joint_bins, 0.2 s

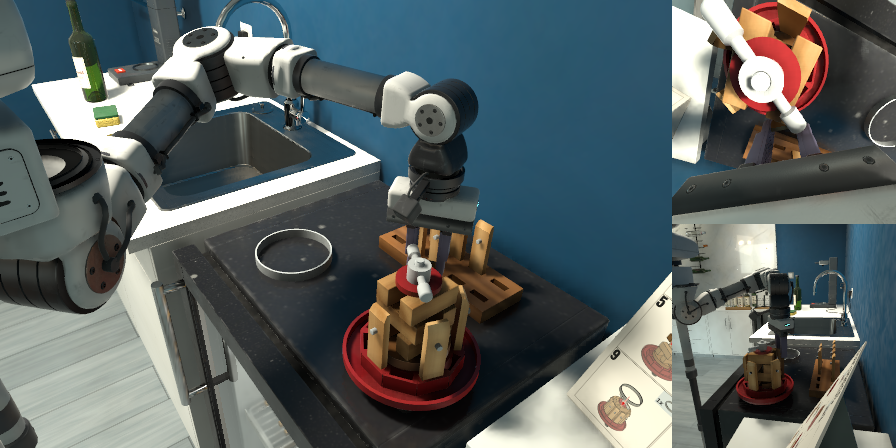R joints -36 107 85 114 72 87 -107, 647 -170 138, 0 0 -100, -49 87 0, 29. Torso joints 657. Base. Camera 175 -510 568, 56 63 -54, 75 -67 0

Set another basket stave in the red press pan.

128 127 130 129 130 127 128 41 128 128 128 128
